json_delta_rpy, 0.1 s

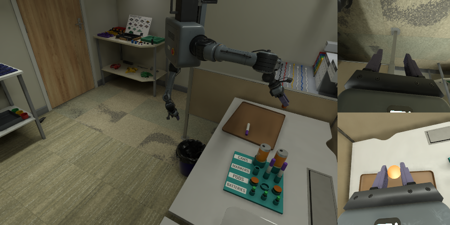R 538 -478 960, 49 -50 -71, -72 -70 0, 36. L 69 224 441, 42 28 -87, -56 83 0, 60. Base. Camera -517 -1295 1581, 27 79 -56, 96 -29 4

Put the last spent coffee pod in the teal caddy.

{"right": {"position": {"x": -16.2, "y": -15.6, "z": 7.1}, "grip": 0.35}}
